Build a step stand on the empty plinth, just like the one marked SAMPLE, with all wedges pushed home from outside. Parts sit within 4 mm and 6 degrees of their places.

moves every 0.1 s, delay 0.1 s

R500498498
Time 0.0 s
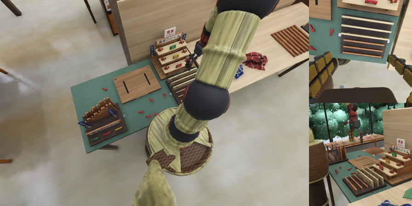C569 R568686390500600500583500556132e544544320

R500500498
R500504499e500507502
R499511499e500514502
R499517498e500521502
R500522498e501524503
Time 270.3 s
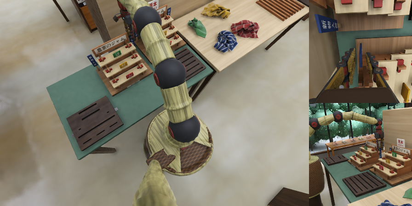C569 R453684457501600500556499417026e491588361

R509466489500500500540
R518473481499500500540
R531481470499500500540
R539486462500500500540
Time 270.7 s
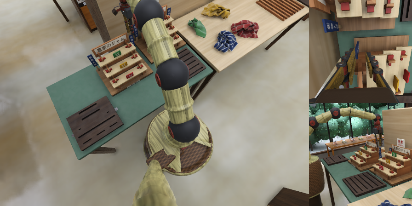C569 R458672452501600500556499417031e496575355

R545491456500500500535
R546494454
R545497455
R543498458
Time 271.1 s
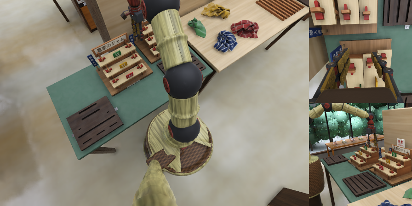C569 R475670435500600500556500417065e506558341

R537499463
R531499469
R521499478
R514499485
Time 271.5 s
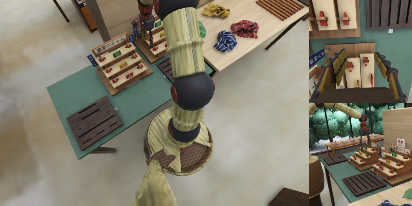C569 R487670423500600500556500417070e511552332

R506498492
hold
hold
R500498499
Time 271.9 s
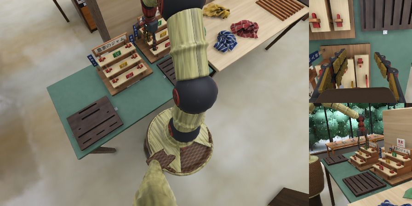C569 R491670419501600500556499417070e513550330

hold
hold
hold
hold
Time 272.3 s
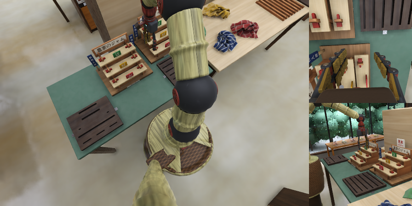C569 R491670419501600499556499417070e513550330

hold
hold
hold
hold
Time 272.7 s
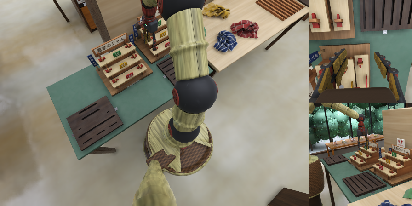C569 R491670419501600499556499417070e513550330

done
